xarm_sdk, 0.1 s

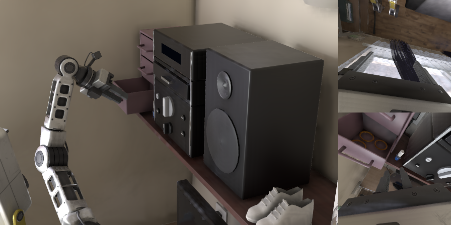R 364 -432 659, -1 -80 -60, -74 -40 54, 28. L 376 222 580, 0 0 -100, 0 100 0, 110. Camera -1048 -1 1208, 85 -36 -38, -39 -92 0
right.set_servo_cartesian([364.4, -432.0, 658.6, 138.1, -35.7, -33.6])
right.set_gripper_position(218)
left.set_servo_cartesian([375.9, 222.1, 580.2, -180.0, 0.1, -180.0])
left.set_gripper_position(850)

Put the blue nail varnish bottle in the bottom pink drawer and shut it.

right.set_servo_cartesian([357.7, -447.0, 660.1, 146.1, -38.6, -44.9])
left.set_servo_cartesian([375.8, 222.3, 580.3, -180.0, 0.1, -180.0])
